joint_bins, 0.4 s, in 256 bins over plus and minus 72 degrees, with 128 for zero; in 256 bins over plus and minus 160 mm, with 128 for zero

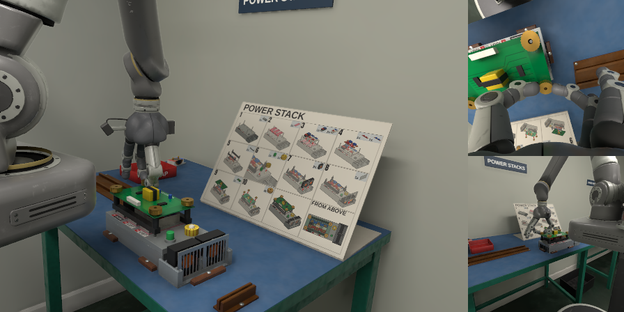R joints 34 16 44 139 -32 36 -38, 403 45 102, 0 0 -100, 53 85 0, 19, tips 0 -23 157, 30 101 173, 0 19 160, -30 101 174. Torso joints 747. Base. Camera -232 -564 391, 84 49 -24, 52 -85 6

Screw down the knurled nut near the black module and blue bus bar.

114 125 113 127 138 127 187 35 128 121 131 128 133 126 128 138 132 128 131 128 128 128 128 128
